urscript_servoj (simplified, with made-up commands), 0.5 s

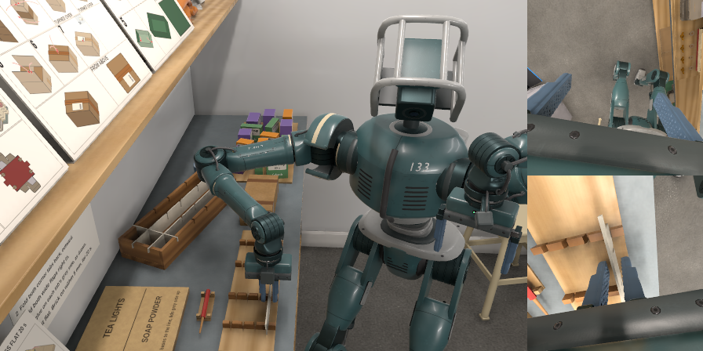R joints 81 52 -93 120 -100 84 -141, 383 -190 54, 1 0 -100, -50 87 0, 18. L joints -14 134 41 114 137 -89 45, 340 241 343, 0 0 -100, 0 -100 0, 110. Torso joints 332. Base. Camera 1158 356 943, -71 -50 -49, -57 82 -3
right: servoj([1.4203, 0.9065, -1.6216, 2.0941, -1.7441, 1.4690, -2.4619])
right: rq_move(214)
left: servoj([-0.2399, 2.3370, 0.7131, 1.9885, 2.3866, -1.5515, 0.7864])
left: rq_move(0)
set_torso([0.332])
set_base([0.000, 0.000, 0.0000])

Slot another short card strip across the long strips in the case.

right: servoj([1.4146, 0.9053, -1.6249, 2.0916, -1.7513, 1.4653, -2.4611])
right: rq_move(255)
